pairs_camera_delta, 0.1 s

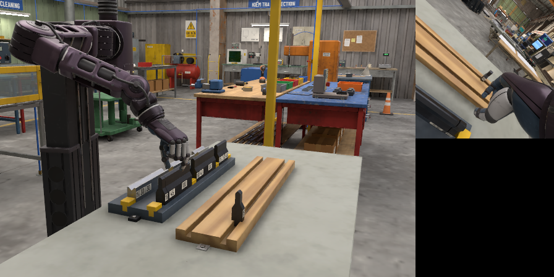R -79 65 942, 0 98 22, 92 9 -39, 14, tips 13 21 104, 13 58 105, 5 37 61, -8 34 54, -19 33 48. Base. Camera 404, 2 -98 -22

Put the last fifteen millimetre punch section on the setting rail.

position x=+48 y=+7 z=-23 rotation rx=+0.0 ry=-0.3 rz=+0.1 grip=+1 thumb thumb_x=+0 thumb_y=+0 thumb_z=+0 index index_x=+0 index_y=+0 index_z=+0 middle middle_x=+0 middle_y=+0 middle_z=+1 ring ring_x=+0 ring_y=+0 ring_z=+1 little little_x=+0 little_y=+0 little_z=+0 | base forward=+0 left=+0 turn_left=+0.0
